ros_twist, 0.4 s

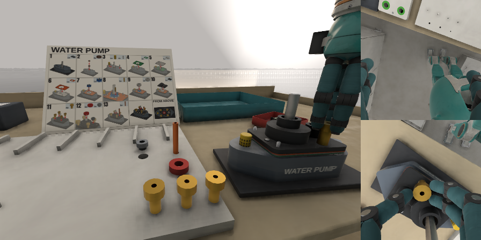R 282 -372 112, -1 0 -100, -26 97 0, 22, tips 0 -20 145, 12 20 147, -12 19 146. L 344 275 398, 0 0 -100, 0 -100 0, 126, tips 0 75 145, 12 -74 147, -12 -74 147. Base. Head -29 18. Camera 190 -45 189, 83 -45 -31, -48 -88 0

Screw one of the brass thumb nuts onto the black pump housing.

right_twist: {linear: {x: 0.002, y: 0.004, z: 0.000}, angular: {x: 0.03, y: 0.01, z: 2.23}}
right_gripper: {position: 0.023}
right_thumb: {thumb_x: 0.000, thumb_y: -0.003, thumb_z: 0.000}
right_index: {index_x: 0.000, index_y: 0.000, index_z: 0.000}
right_middle: {middle_x: 0.000, middle_y: 0.003, middle_z: 0.000}
left_twist: {linear: {x: 0.000, y: 0.000, z: 0.000}, angular: {x: 0.00, y: 0.00, z: 0.00}}
left_gripper: {position: 0.126}
left_thumb: {thumb_x: 0.000, thumb_y: 0.000, thumb_z: 0.000}
left_index: {index_x: 0.000, index_y: 0.000, index_z: 0.000}
left_middle: {middle_x: 0.000, middle_y: 0.000, middle_z: 0.000}
cmd_vel: {linear: {x: 0.000, y: 0.000}, angular: {z: 0.000}}
head: {pan: 0.00, tilt: 0.00}
